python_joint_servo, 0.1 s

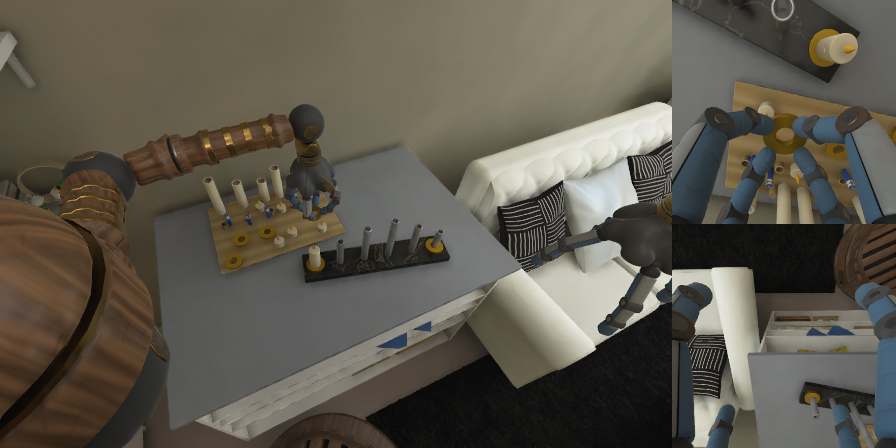R joints 68 98 -93 120 95 -83 -38, 584 -339 278, 1 -1 -100, 0 100 -1, 195, tips 0 -110 179, 109 0 179, 0 109 179, -109 0 179. L joints 60 75 -92 107 74 -92 61, 646 318 145, 0 0 -100, -97 -23 0, 35, tips 0 27 177, 28 0 177, 0 -27 176, -29 1 177. Torso joints 386. Base. Head 22 50. Camera 108 28 805, 59 24 -77, 37 -93 0
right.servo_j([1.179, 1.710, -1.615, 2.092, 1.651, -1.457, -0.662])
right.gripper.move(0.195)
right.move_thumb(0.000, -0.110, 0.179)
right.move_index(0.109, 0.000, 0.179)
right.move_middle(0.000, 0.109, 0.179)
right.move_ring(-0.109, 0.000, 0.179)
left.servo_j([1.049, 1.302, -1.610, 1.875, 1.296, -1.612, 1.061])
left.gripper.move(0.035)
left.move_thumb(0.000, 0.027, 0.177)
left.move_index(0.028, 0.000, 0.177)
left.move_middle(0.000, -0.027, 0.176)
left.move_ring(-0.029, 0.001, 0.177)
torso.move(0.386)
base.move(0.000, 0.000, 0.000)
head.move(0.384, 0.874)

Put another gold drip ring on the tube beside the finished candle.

left.servo_j([1.028, 1.314, -1.614, 1.933, 1.313, -1.622, 0.992])
left.gripper.move(0.020)
left.move_thumb(0.000, 0.022, 0.174)
left.move_index(0.016, 0.000, 0.171)
left.move_middle(0.000, -0.018, 0.171)
left.move_ring(-0.017, 0.000, 0.172)
